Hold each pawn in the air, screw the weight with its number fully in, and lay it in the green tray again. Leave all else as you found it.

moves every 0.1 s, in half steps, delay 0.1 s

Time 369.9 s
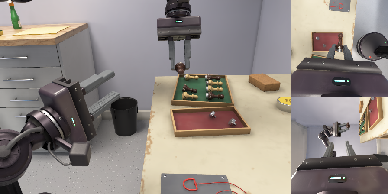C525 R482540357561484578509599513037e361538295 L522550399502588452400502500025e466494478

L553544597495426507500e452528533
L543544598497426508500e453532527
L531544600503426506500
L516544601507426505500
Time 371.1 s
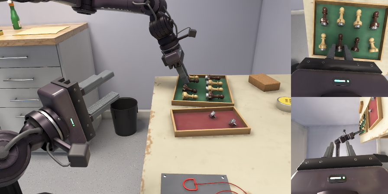C525 R482540356561484578509599513037e361538295 L534581453542591497480505402025e439507491

L496506500500500500509
hold
hold
hold
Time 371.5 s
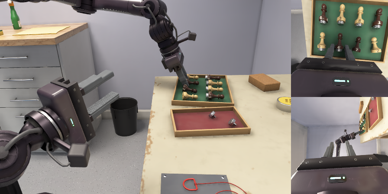C525 R482540356561484578509599513037e361538295 L534582453542591497480506402035e440507491

hold
hold
hold
hold
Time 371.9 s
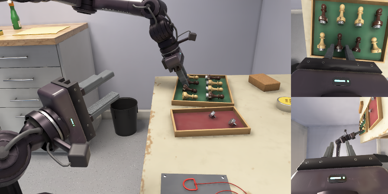C525 R482540356561484578509599513037e361538295 L534582453541591497480506402034e440507491

hold
hold
hold
hold
